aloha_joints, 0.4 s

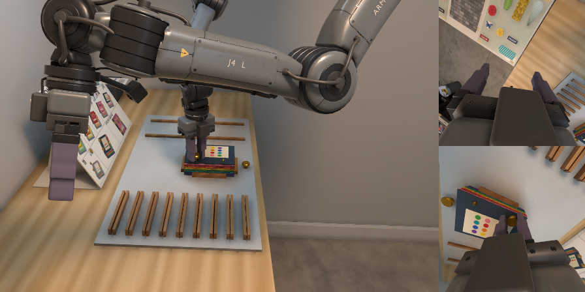R joints 9 39 -58 97 -51 -55 9, 248 -185 893, 0 0 -100, 99 16 0, 24. L joints 33 9 -11 79 -28 -99 24, 635 266 1177, 25 27 -93, -12 -94 -31, 94. Torso joints 786. Base. Camera 657 779 1496, -39 -78 -48, -90 43 4
[0.577, 0.154, -0.187, 1.387, -0.486, -1.729, 0.418, 1.00, 0.149, 0.675, -1.021, 1.687, -0.894, -0.958, 0.156, 0.25, 0.786, 0.000, 0.000, 0.000]

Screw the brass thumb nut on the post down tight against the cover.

[0.577, 0.155, -0.189, 1.387, -0.486, -1.728, 0.419, 1.00, -0.076, 0.562, -0.701, 1.688, -0.866, -1.088, 0.817, 0.19, 0.786, 0.000, 0.000, 0.000]
